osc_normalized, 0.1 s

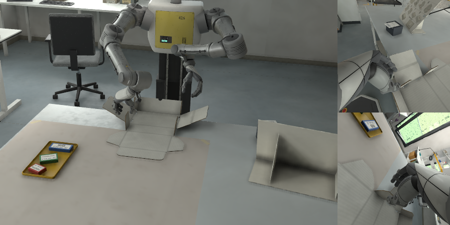R 653 -190 113, -41 10 -91, -11 -99 -6, 40, tips 14 24 134, 25 83 136, 6 78 136, -11 78 132. L 408 103 127, 52 -37 -77, -25 -93 28, 35, tips 14 -26 135, 25 -77 136, 7 -78 135, -11 -78 131. Base. Camera 2405 126 975, -90 -6 -44, -8 100 3

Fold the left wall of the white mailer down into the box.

[0.003, -0.011, -0.006, -0.008, 0.009, 0.001, 0.33, 0.002, 0.011, 0.000, 0.000, 0.000, 0.000, 0.000, 0.000, 0.000, 0.000, 0.000, 0.000, -0.006, -0.005, 0.000, 0.000, -0.010, -0.010, 0.35, 0.001, -0.019, -0.001, 0.000, 0.000, 0.000, 0.000, 0.007, 0.000, 0.000, 0.000, 0.000, 0.000, 0.000, 0.000]
